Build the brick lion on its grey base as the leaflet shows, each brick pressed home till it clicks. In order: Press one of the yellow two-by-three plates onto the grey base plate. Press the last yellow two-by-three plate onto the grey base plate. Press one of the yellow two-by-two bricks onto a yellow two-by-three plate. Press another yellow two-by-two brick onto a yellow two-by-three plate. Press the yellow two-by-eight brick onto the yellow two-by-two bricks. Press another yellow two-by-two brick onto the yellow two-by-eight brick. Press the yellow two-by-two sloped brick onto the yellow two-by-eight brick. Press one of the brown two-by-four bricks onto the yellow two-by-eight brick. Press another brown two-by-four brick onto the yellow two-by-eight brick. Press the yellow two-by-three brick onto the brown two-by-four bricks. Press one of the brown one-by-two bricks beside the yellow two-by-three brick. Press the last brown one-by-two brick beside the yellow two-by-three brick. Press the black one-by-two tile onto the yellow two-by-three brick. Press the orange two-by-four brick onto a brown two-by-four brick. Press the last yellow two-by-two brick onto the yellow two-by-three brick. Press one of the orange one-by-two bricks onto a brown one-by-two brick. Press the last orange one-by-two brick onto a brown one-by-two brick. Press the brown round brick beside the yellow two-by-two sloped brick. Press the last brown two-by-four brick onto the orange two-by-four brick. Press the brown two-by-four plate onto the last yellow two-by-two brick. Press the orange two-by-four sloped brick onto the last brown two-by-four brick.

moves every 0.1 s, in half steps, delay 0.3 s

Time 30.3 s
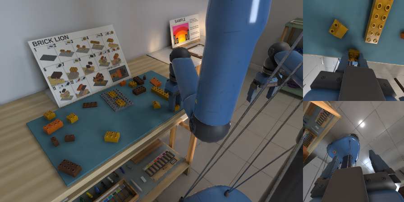C535 R628625435500600500598500521094e645573357 L529627423500600500575500566030e539581345

L455462508500502500500
L430464511500504500500
L413470514500504500500
L402482515501504502500
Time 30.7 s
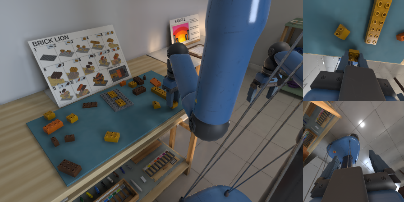C535 R628625435500600500598500521094e645573357 L525622423500600500576500565030e539581346

L398490516501504502500
L398496516499504502500
L398502516499504502500
L398508516501504502500
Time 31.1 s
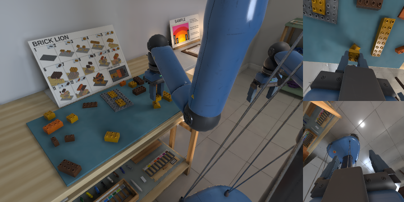C535 R628625435500600500598500521094e645573357 L505616426501600500578499563030e537581355

L400510515500504500500
L411512514500504500500
L425514513501504502500
L444512509
